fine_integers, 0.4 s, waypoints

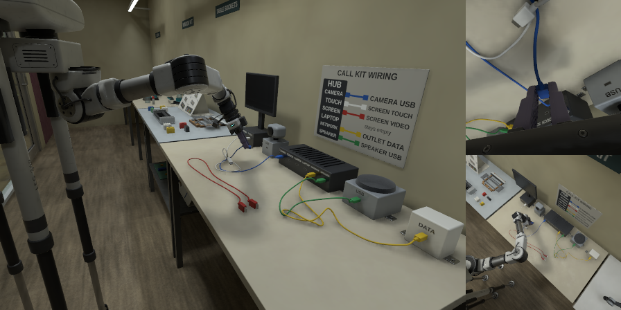R 805 121 87, 44 -19 -88, 39 92 0, 16. Base. Camera 488 -894 425, 23 91 -34, 97 -24 2
80474,12143,8710,5204,26027,-1383,1589,0,0,0

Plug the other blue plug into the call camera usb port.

85705,14253,8880,-1127,25597,312,822,6,3,-1
